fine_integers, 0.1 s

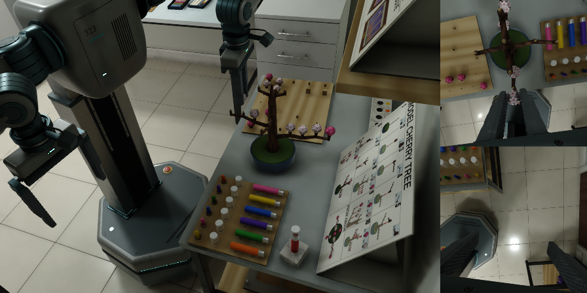R 382 -400 288, 0 0 -100, 0 -100 0, 128. L 481 104 233, 0 0 -100, 22 -98 0, 25. Camera 950 -577 868, -46 54 -71, 82 55 -11
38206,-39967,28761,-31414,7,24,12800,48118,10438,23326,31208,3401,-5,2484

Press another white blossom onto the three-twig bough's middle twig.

38224,-39940,28763,-31424,7,11,12800,48222,10479,21649,31274,3408,84,0
